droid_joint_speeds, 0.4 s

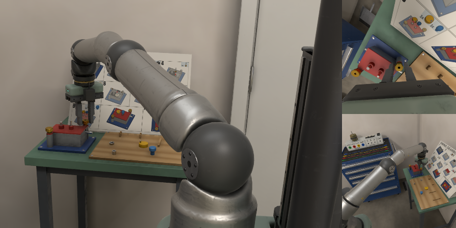R joints 58 71 -5 31 5 78 -9, 413 -629 63, 0 0 -100, -78 -62 0, 28. Torso joints 542. Base. Camera 103 604 502, 2 -95 -31, -100 -4 4

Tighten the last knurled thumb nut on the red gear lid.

[0.06, 0.00, 0.25, -0.01, -0.24, 0.00, -1.90, 0.75, 0.000, 0.000, 0.000, 0.000]
